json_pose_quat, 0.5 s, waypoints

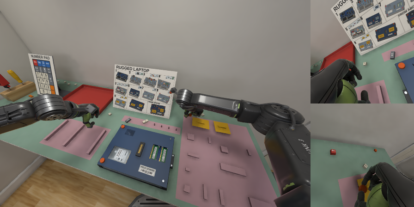R 528 -214 833, 0 -1 -100, 48 -88 1, 6, tips 18 32 106, 18 61 108, 6 44 67, -10 41 60, -22 40 54. L 430 300 906, -1 1 -100, -100 -1 1, 15, tips 17 -25 107, 18 -68 108, 6 -44 74, -10 -40 66, -21 -39 60. Base. Head 0 42. Camera 106 1 1318, 74 0 -67, 0 -100 0
{"right": {"position": [0.528, -0.214, 0.833], "rotation": [0.004, 0.968, 0.249, 0.000], "gripper": 0.006, "thumb": [0.018, 0.032, 0.106], "index": [0.018, 0.061, 0.108], "middle": [0.006, 0.044, 0.067], "ring": [-0.010, 0.041, 0.060], "little": [-0.022, 0.040, 0.054]}, "left": {"position": [0.430, 0.300, 0.906], "rotation": [0.002, 0.710, -0.704, -0.006], "gripper": 0.015, "thumb": [0.017, -0.025, 0.107], "index": [0.018, -0.068, 0.108], "middle": [0.006, -0.044, 0.074], "ring": [-0.010, -0.040, 0.066], "little": [-0.021, -0.039, 0.060]}, "base": [0.000, 0.000, 0.000], "head": [0.000, 0.734]}

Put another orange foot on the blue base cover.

{"right": {"position": [0.442, -0.132, 0.831], "rotation": [0.002, 0.968, 0.250, -0.004], "gripper": 0.003, "thumb": [0.018, 0.033, 0.105], "index": [0.018, 0.058, 0.106], "ring": [-0.010, 0.042, 0.060], "little": [-0.021, 0.040, 0.055]}, "left": {"rotation": [0.002, 0.710, -0.704, -0.005], "gripper": 0.016, "thumb": [0.018, -0.026, 0.107], "middle": [0.007, -0.044, 0.075], "ring": [-0.010, -0.039, 0.064]}, "head": [0.008, 0.732]}
